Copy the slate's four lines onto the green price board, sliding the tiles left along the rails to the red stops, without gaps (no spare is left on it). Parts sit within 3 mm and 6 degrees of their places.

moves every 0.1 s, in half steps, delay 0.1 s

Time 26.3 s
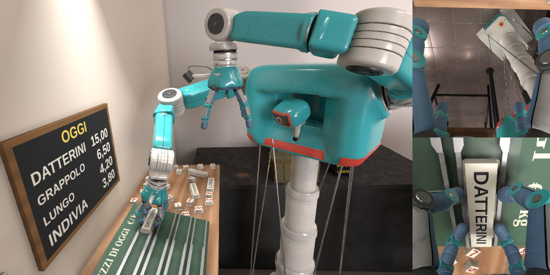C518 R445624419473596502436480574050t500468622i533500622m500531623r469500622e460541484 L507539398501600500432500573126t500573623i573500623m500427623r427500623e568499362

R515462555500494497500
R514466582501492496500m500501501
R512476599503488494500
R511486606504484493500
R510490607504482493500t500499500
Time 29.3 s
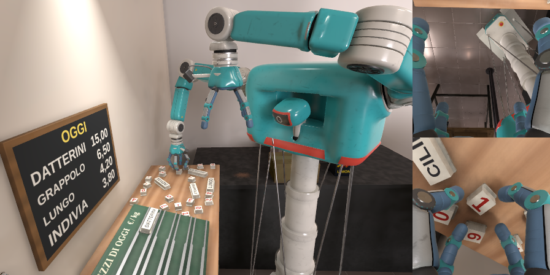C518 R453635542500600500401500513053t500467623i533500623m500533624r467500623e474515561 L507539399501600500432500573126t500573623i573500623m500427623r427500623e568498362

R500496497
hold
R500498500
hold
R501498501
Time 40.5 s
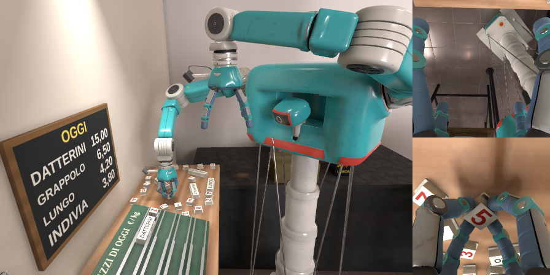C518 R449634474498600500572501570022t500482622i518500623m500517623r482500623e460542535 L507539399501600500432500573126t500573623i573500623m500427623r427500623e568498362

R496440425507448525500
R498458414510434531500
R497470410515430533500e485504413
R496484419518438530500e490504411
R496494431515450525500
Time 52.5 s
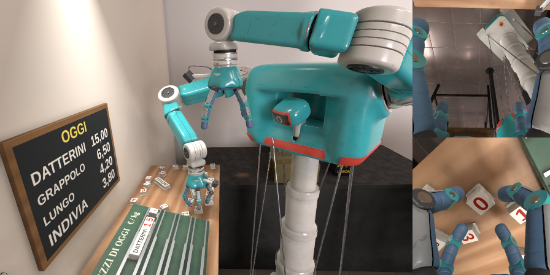C518 R482634454500600500401500488053t500467623i533500624m500533623r467500623e456542510 L507539399501600500432500573126t500573623i573500623m500427623r427500623e568498362

hold
hold
R499510501t500509500i491500500m500491500r508500500
R497524503500502500500t500512500i487500500m500487500r512500500
R497528503500504500500t500512500i487500500m500487500r512500500
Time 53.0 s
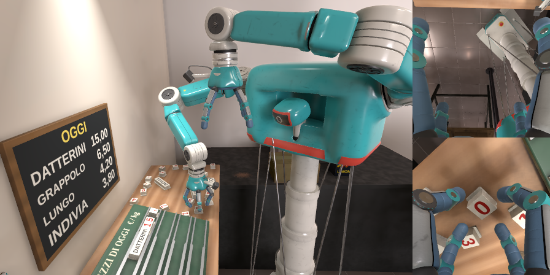C518 R482637454500600500401500488046t500471623i530500624m500530624r470500623e456544510 L507539398501600500432500573126t500573623i573500623m500427623r427500623e568498362

R499524501500504500500t500513500i486500500m500487500r513500500
R500514503t500505500i493500500m500494500r506500500
Rt500506499i494500499m500494499r506500499
Rt500503499i495500498m500495498
Rt500507497i490500495m500490496r509500496
Rt500510495i485500492m500485493r513500493
Rt500511495i484500492m500484493r514500493
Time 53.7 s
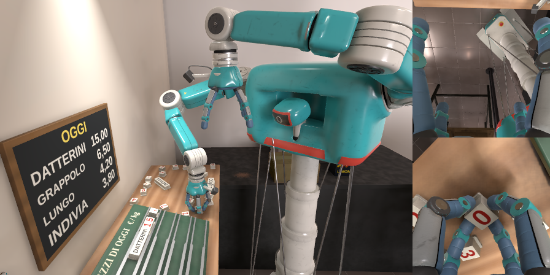C518 R482641455500600500400500490023t500482624i518500624m500519624r482500624e457547509 L507539398501600500432500573126t500573623i573500623m500427623r427500623e568498362

Rm500484492
hold
R500496500
R499484501
R493470499
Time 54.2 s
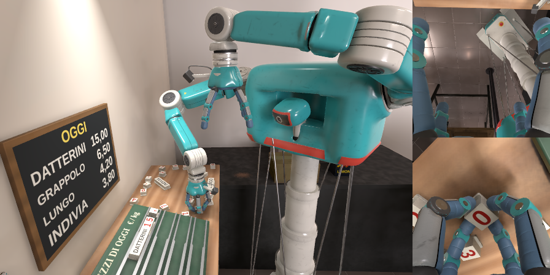C518 R482641455500600500400500490022t500483623i517500624m500518623r482500623e457547509 L507539398501600500432500573126t500573623i573500623m500427623r427500623e568498362

R474450498500500503500
R453436497502502507500
R430436495501508517500
R416446490501512525500
R406460484500512533500
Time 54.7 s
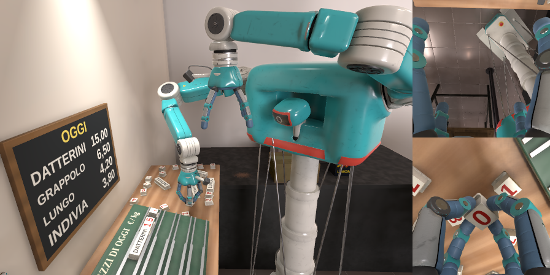C518 R472629454494600500400494493022t500483623i517500624m500518623r482500623e455537512 L507539398501600500432500573126t500573623i573500623m500427623r427500623e568498362

R407472477498512534500e498482479
R420482466498512531500
R439492463498510526500
R465500467499506516500
R485502475499502507500
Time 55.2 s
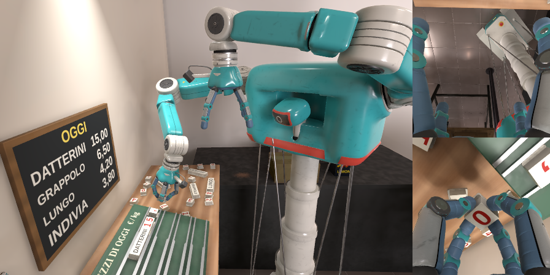C518 R448622447467594502406467504022t500483623i517500624m500518623r482500623e455534506 L507539398501600500432500573126t500573623i573500623m500427623r427500623e568498362

R495500487
hold
hold
hold
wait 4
R500500492
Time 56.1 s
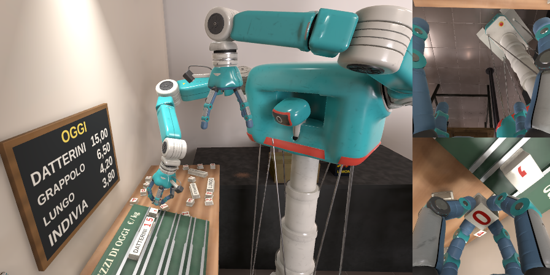C518 R446623443464593502407464505022t500483623i517500624m500518623r482500623e455535503 L507539398501600500432500573126t500573623i573500623m500427623r427500623e568498362

R498504482
R499506475
R497504470
R500502467
R502502466
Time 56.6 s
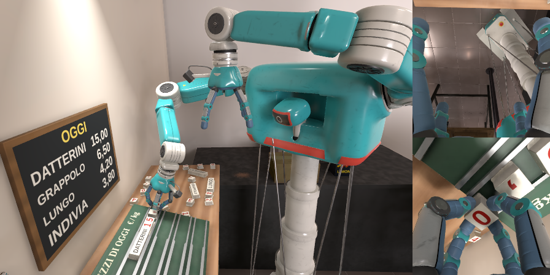C518 R445624437464593502407464505022t500483623i517500624m500518623r482500623e456537499 L507539398501600500432500573126t500573623i573500623m500427623r427500623e568498362

R502502466500500494500
R500502467498500490500
R495502473498500487500
R494502480499500486500
R495502490501500490500m501486494
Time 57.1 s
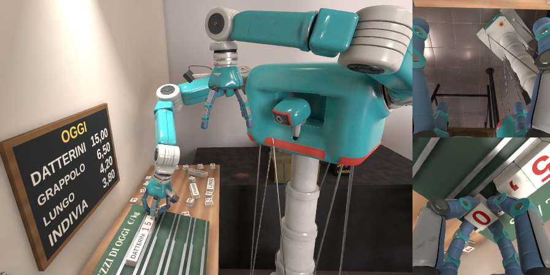C518 R445625429471596501404471505022t500483623i517500624m500518623r482500623e457539492 L507539399501600500432500573126t500573623i573500623m500427623r427500623e568498362

hold
hold
R500502503t500508496i489500495m500489495r510500495
R500502506t500503499i496500499m500496499r504500499
R499502507t500499500i501500500m500501500r499500500
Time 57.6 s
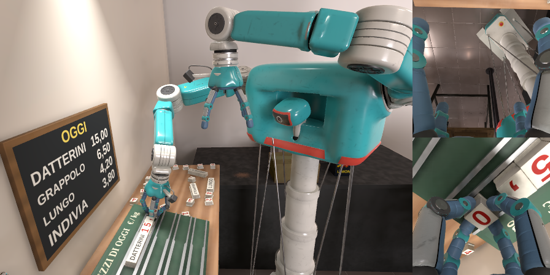C518 R445625428474596501404474505022t500483623i517500624m500519623r482500623e458539492 L507539399501600500432500573126t500573623i573500623m500427623r427500623e568498362

R500500508t500498500i502500500m500502500r498500500
R502498507t500497500i503500500m500503500r497500500
R502494507t500496500i504500500m500504500r496500500
R503482508t500488500i514500499m500513500r489500500
R502472518t500484500i518500499m500516500r484500500
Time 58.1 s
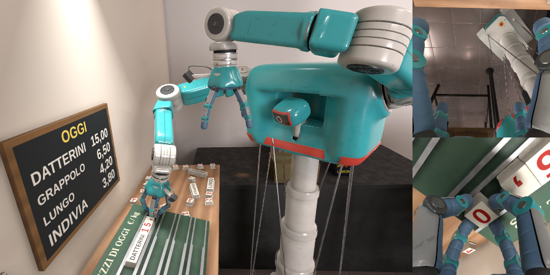C518 R445624430474597501404474505031t500478624i521500624m500522624r478500623e457539493 L507539398501600500432500573126t500573623i573500623m500427623r427500623e568498362

R493470546500498497500t500487499i514500499m500513499
R480474574501496496500
R468486593501492493500
R461500600503488491500t500499500m500501500r499500500
R458508601502486489500
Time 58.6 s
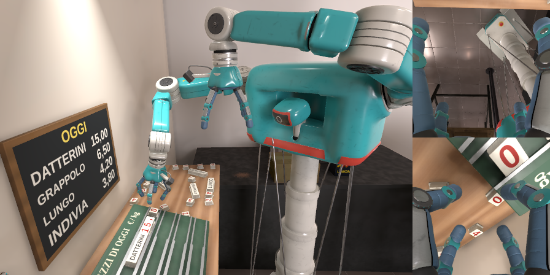C518 R440619447478598501402478501059t500464623i536500623m500537623r463500623e455532507 L507539399501600500432500573126t500573623i573500623m500427623r427500623e568498362

R457514599502486489500
R455520598502486489500
R457524596502486489500
R457528596502486489500
R458532592501486490500
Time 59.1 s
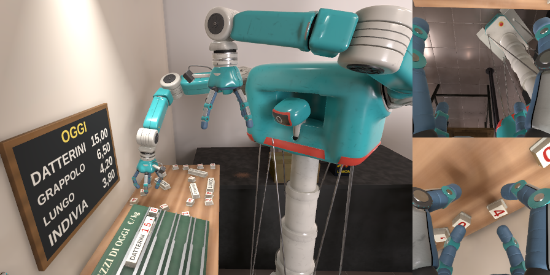C518 R428625473489599501401489487060t500463623i536500623m500537623r463500623e456530527 L507539398501600500432500573126t500573623i573500623m500427623r427500623e568498362

R463534581500488492500
R470532565500492492500
R482528543501494496500
R492520520
R499510507
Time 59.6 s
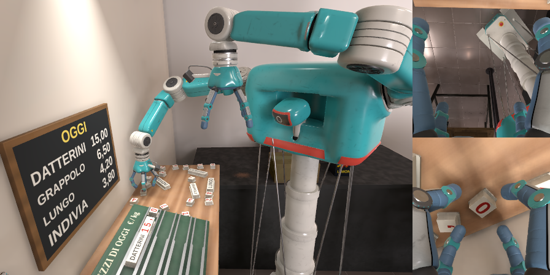C518 R420634491496600501402496479060t500463623i536500623m500537623r463500623e458534533 L507539399501600500432500573126t500573623i573500623m500427623r427500623e568498362

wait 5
R500496500
hold
hold
hold
R499510501499502499500t500508500i492500500m500492500r509500500
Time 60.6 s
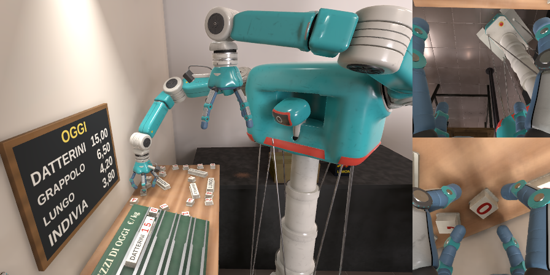C518 R420635491495600501402496479060t500463623i536500623m500537623r463500623e458535533 L507539398501600500432500573126t500573623i573500623m500427623r427500623e568498362

R496522502499504499500t500512500i488500500m500488500r513500500
R494526503500504500500t500512500i488500500m500488500r513500500
R497524503t500512500i488500500m500488500r513500499e498512485
R500514503t500512500i488500500m500488500r513500499e500506492
Rt500510500i489500500m500488500r506500500
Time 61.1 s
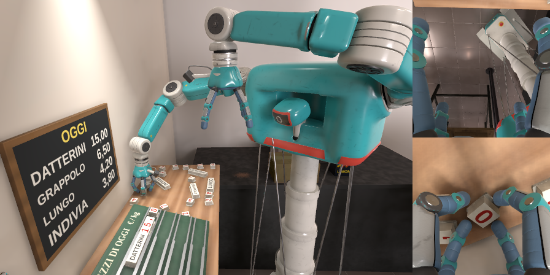C518 R419641491496600500402496481032t500478623i523500623m500524623r478500623e458539530 L507539398501600500432500573126t500573623i573500623m500427623r427500623e568498362

R500498503t500505500i495500500m500494500r505500500
R499498501t500501499i496500498m500496498r504500498
Rt500505497i492500495m500491495r510500495
Rt500509495i487500493m500486493r514500493
R499498501i486500493m500486493
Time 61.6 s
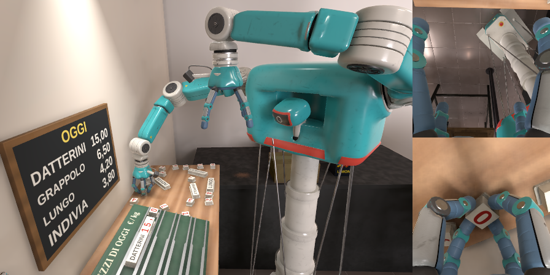C518 R419641491496600500402496481023t500483623i519500624m500519624r482500623e458539530 L507539398501600500432500573126t500573623i573500623m500427623r427500623e568498362

hold
R500496500
Ri487500494
R500496500499502501500
hold
R501498501500500500500
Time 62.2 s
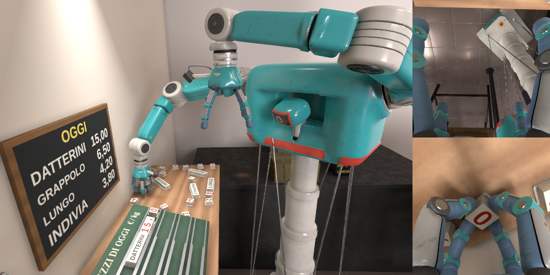C518 R418641491496600500402496482021t500484623i519500623m500519623r483500623e458539530 L507539398501600500432500573126t500573623i573500623m500427623r427500623e568498362

R501498501
hold
R501494501
R503486500
R506474497
R515456484500496500500
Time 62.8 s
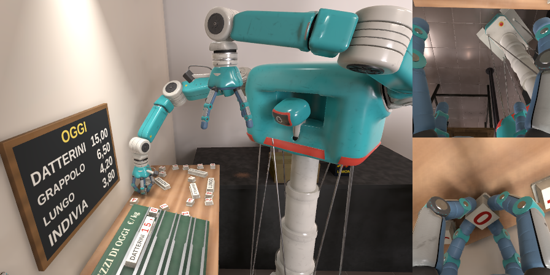C518 R418640491496600500402496482021t500484623i519500623m500519623r483500623e458539530 L507539398501600500432500573126t500573623i573500623m500427623r427500623e568498362

R527440468500490503500
R542440452502472507500
R553450437503452511500
R558462429505434515500
R559470424508424518500
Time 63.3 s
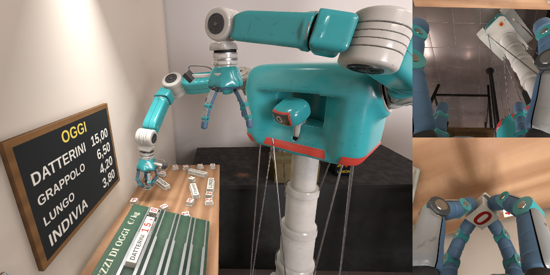C518 R428626479489599500411490456021t500484623i519500623m500519623r483500623e458530532 L507539399501600500432500573126t500573623i573500623m500427623r427500623e568498362

R559476421512422519500
R556482419515424519500e488502440
R551490416516424521500e489506424
R545494416519426521500e491506418
R534498425519438518500
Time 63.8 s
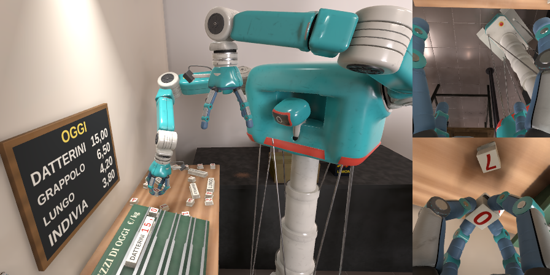C518 R442622456470595498467488406021t500484623i519500623m500519623r483500623e455529518 L507539398501600500432500573126t500573623i573500623m500427623r427500623e568498362

R522500438515454514500
R511500459509474508500
R503502476
R501500490
hold
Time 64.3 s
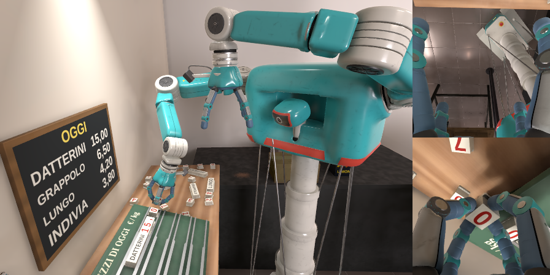C518 R446622443463593498496496400021t500484623i519500623m500519623r483500623e455531503 L507539398501600500432500573126t500573623i573500623m500427623r427500623e568499363

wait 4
R500498503
hold
hold
hold
R498500493
R498502485501498501500
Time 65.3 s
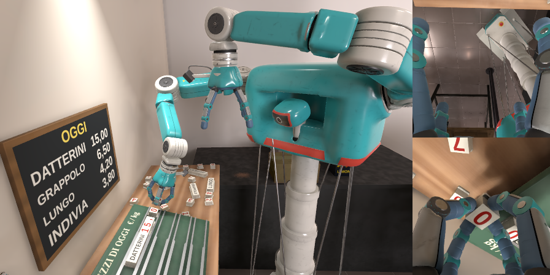C518 R446623443463593498496496400021t500484623i519500623m500519623r483500623e455531503 L507539398501600500432500573126t500573623i573500623m500427623r427500623e568499363

R498504476
R497504470
R500502467
R502500466
R502500466498500496500
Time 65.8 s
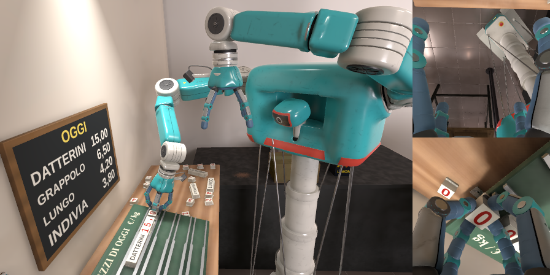C518 R445624436462593498496497400021t500484623i519500623m500518623r483500623e456533496 L507539399501600500432500573126t500573623i573500623m500427623r427500623e568499363

R499502469498500490500
R496502475499500486500
R495500482499500486500
R497498489500500492500
hold
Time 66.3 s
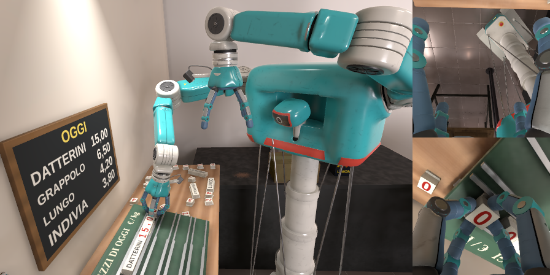C518 R445625429472596497496496400021t500484623i519500623m500518623r483500623e457535491 L507539398501600500432500573126t500573623i573500623m500427623r427500623e568499363

hold
hold
R500500506t500504498i494500497m500493497r507500497
R500500508t500501500i499500500m500499500r501500500
R502498507t500498500i501500500m500501500r498500500
R502498507497500500500t500497500i503500500m500502500r497500500
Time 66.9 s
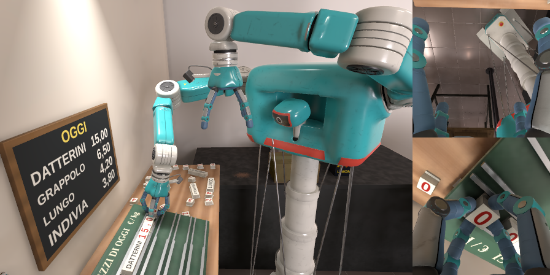C518 R445625429472596497496496400023t500483623i519500623m500520623r482500623e457535492 L507539398501600500432500573126t500573623i573500623m500427623r427500623e568499363

R502496510486496501500t500496500i504500500m500503500r496500500
R502492513475494501500t500492500i508500500m500507500r492500500
R504488507470492500500i509500500
R506488500467490500500i505500500m500504500r495500500
R504490487467490500500i501500500
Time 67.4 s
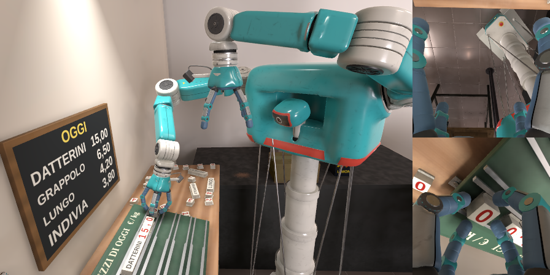C518 R445624430473594478501478402038t500475623i527500623m500526624r474500623e455534501 L507539399501600500432500573126t500573623i573500623m500427623r427500623e568499363

R502490480470492500500t500499500
R502492466480496501500
R500496456
R499498445
R498496438
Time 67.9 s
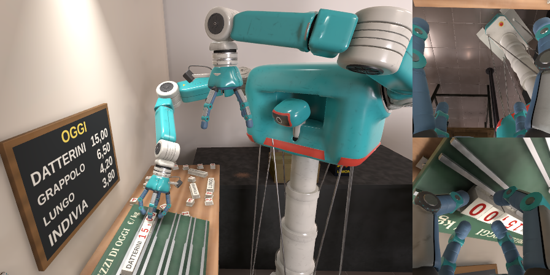C518 R445622421474588461506461408040t500473623i527500623m500526624r473500623e455537505 L507539399501600500432500573126t500573623i573500623m500427623r427500623e568499363

R498496435
R498496438
R498496443
R498498449
R498498458
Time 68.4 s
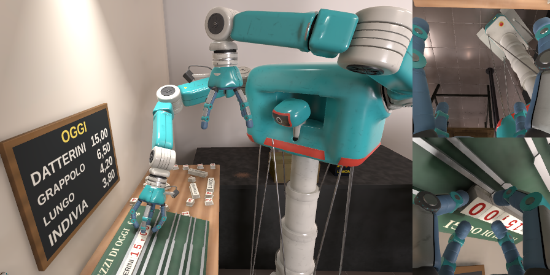C518 R444622404474588461506461408040t500473623i527500623m500526624r473500623e458539490 L507539398501600500432500573126t500573623i573500623m500427623r427500623e568499363

R500496467
R501496479
R501498487
hold
Rt500503499
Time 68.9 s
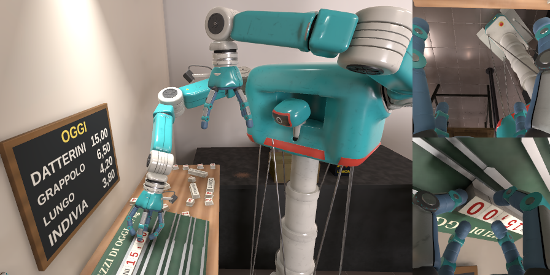C518 R444622398474588461505461408042t500471624i527500623m500526624r473500623e461541482 L507539399501600500432500573126t500573623i573500623m500427623r427500623e568499363

hold
Rt500504499
R501496499t500499499i505500500m500505499r495500500
R503494506t500490499i514500500m500514499r487500500
R505490513t500486499i514500500m500514500r486500500
R506484520t500488500m500511500
R511476524t500495500
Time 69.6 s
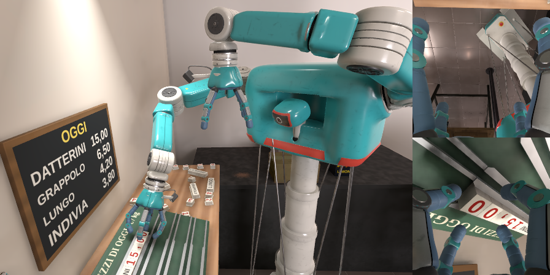C518 R444621399474588461506461408063t500461623i538500623m500538623r462500623e460540484 L507539398501600500432500573126t500573623i573500623m500427623r427500623e568499363

R519472545
R528472567501502496500
R534478586504508493500
R536488596507512490500
R536496599508514486500
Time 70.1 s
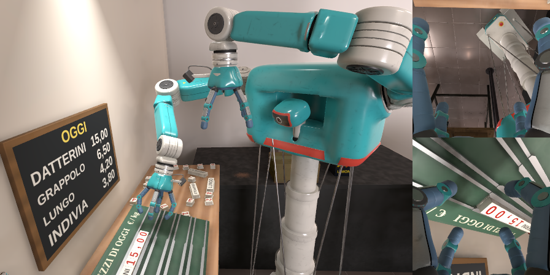C518 R451615416475590463501462407070t500458623i541500623m500541623r459500623e456534497 L507539398501600500432500573126t500573623i573500623m500427623r427500623e568499363

R535502598509518484500
R533506596512520484500
R535510598512518484500
R533512596512518484500
R532514598511520485500
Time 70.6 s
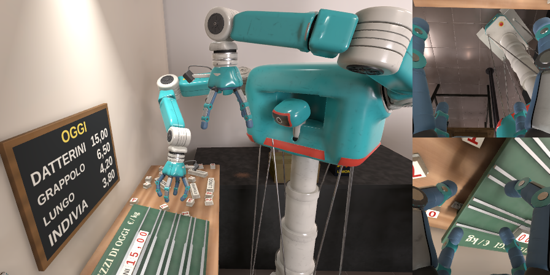C518 R460618443484596475480473406070t500458623i541500623m500541623r459500623e455531515 L507539398501600500432500573126t500573623i573500623m500427623r427500623e568499363

R532516595512520487500
R533518596512520487500e510490548
R532522595512518487500
R532524595514518488500
R532528595514520488500
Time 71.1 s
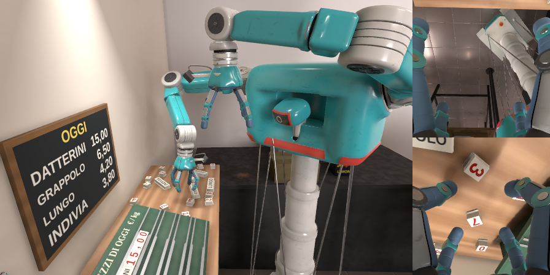C518 R469624469493599489460487409070t500458623i541500623m500541623r459500623e457528530 L507539398501600500432500573126t500573623i573500623m500427623r427500623e568498362

R529532590512520490500
R526534578511516491500
R519532562510512493500
R513526539
R506518520503502500500
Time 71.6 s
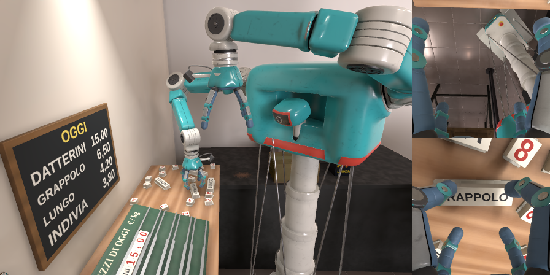C518 R476633490500600500447500415070t500458623i541500623m500541623r459500623e461530541 L507539399501600500432500573126t500573623i573500623m500427623r427500623e568498362

R504508507
hold
R500498500
R500498500
R500500500t500504500i496500500m500496500r504500500
R499512501t500512500i488500500m500488500r512500500
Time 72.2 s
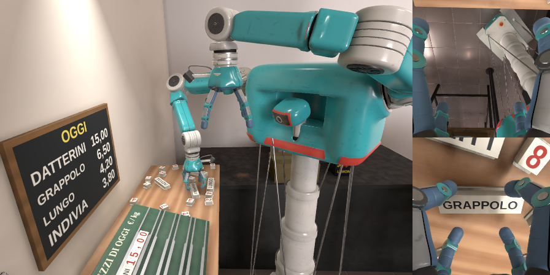C518 R476635491500600500446500416069t500458623i541500623m500541623r459500623e461531541 L507539399501600500432500573126t500573623i573500623m500427623r427500623e568498362

R499524504
R499528504t500511500i488500500m500488500r512500500
R500524503t500511500i489500500m500489500r511500500
R501514501t500502500i496500499m500495499r505500499
Rt500506498i490500496m500490496r510500496
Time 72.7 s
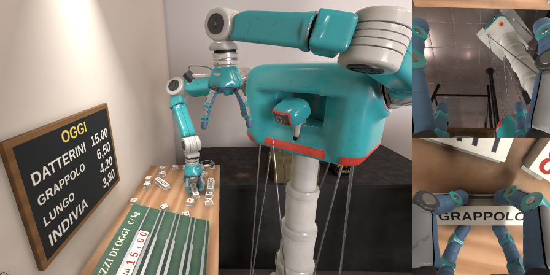C518 R476641492500600500447500416040t500473623i527500623m500527623r473500623e461535540 L507539398501600500432500573126t500573623i573500623m500427623r427500623e568498362

Rt500509496i485500494m500485493r516500493
Rt500510496i485500494m500485494
Rr514500495
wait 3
R500496500
R499486499
R498474496
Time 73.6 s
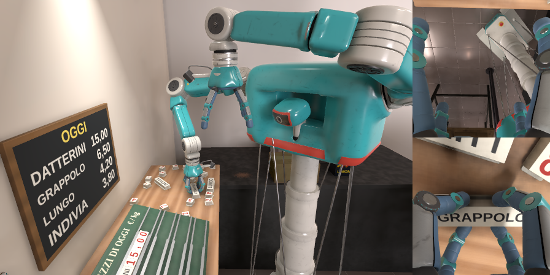C518 R476641492500600500446500416037t500474622i525500622m500525622r475500622e461536540 L507539398501600500432500573126t500573623i573500623m500427623r427500623e568498362

R497462483
R495456473500504500500
R492458465500516500500
R491464459500530503500
R488470454499554507500e491500475
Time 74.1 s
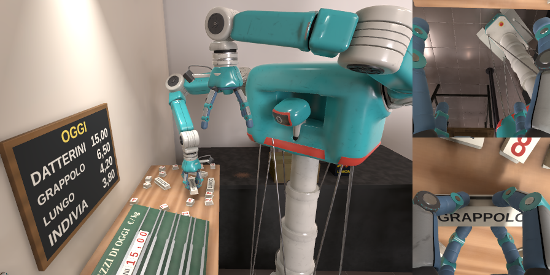C518 R474632487500600500442500418037t500474622i525500622m500525622r475500622e460531539 L507539398501600500432500573126t500573623i573500623m500427623r427500623e568498362

R490474452497574509500e492510471
R490478449497586509500e492516471
R490482449495590509500e493522469
R488484451493590510500
R490484449493590510500
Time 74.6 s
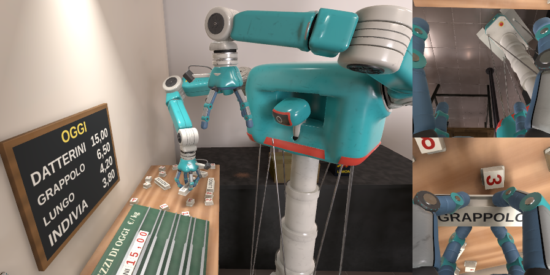C518 R471626473492600500404493473037t500474622i525500622m500525622r475500622e458534531 L507539398501600500432500573126t500573623i573500623m500427623r427500623e568498362

R490486449490590510500
R488488448488590510500
R488490448486588512500
R490492449485588510500
R491492448482590511500e503530459
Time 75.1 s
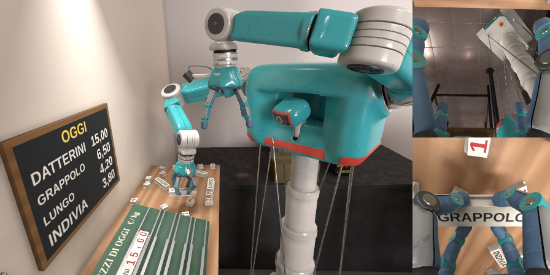C518 R467623459483599501418485555037t500474622i525500622m500525622r475500622e457542522 L507539398501600500432500573126t500573623i573500623m500427623r427500623e568498362

R490492447482590511500e504530455
R488494448481588512500e507534457
R490496449479588511500
R490498447476588511500
R490500449475586512500
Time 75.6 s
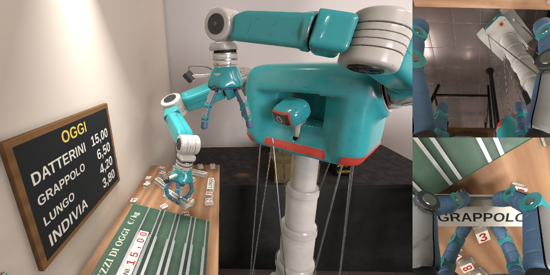C518 R463622444474597501488495599037t500474622i525500622m500525622r475500622e459551511 L507539398501600500432500573126t500573623i573500623m500427623r427500623e568498362

R490500449474586511500
R490500447472584510500
R490504449475570509500
R491508451481554509500
R493508461489532506500
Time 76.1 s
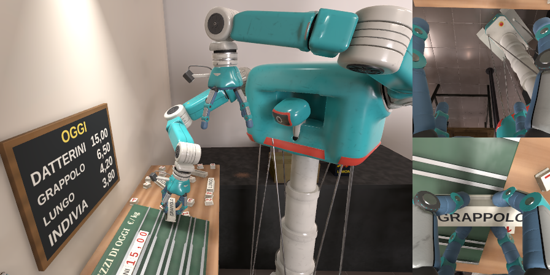C518 R460623430466594501559520578037t500474622i525500622m500525622r475500622e464562499 L507539398501600500432500573126t500573623i573500623m500427623r427500623e568498362

R496504475494512503500
R498500487
R501498499500500500500
hold
hold
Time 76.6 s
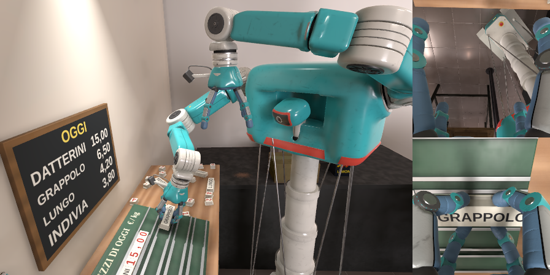C518 R459625423464593502570526567037t500474622i525500622m500525622r475500622e466564493 L507539398501600500432500573126t500573623i573500623m500427623r427500623e568498362

R501502499500500503500
R501508496500498506500
R501508493
R500506492
R501502490
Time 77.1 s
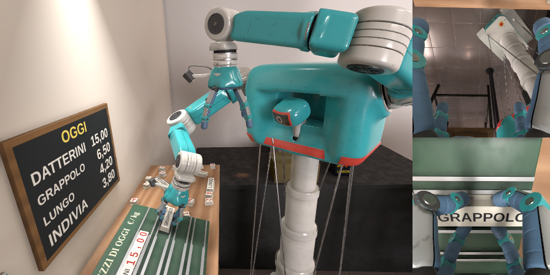C518 R458627422462592502568527568037t500474622i525500622m500525622r475500622e467565492 L507539398501600500432500573126t500573623i573500623m500427623r427500623e568498362

R502500489
R501498487498500496500
R502498489500500492500
R500500492499500486500
R496498493499500486500
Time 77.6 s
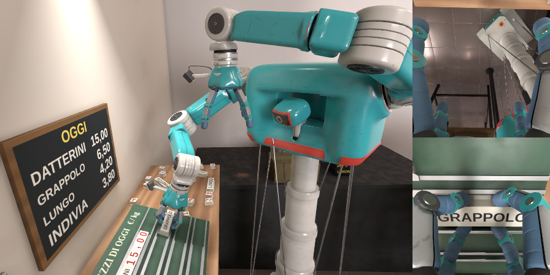C518 R459628419464593502569525568037t500474622i525500622m500525622r475500622e468565489 L507539398501600500432500573126t500573623i573500623m500427623r427500623e568498362

R497496497500500492500
R500496500
hold
Ri487499495m500487496
Rt500507497i490500496m500490497r510500496
Rt500502499i496500499m500497499r504500499
Rt500499500i501500500m500501500r499500500
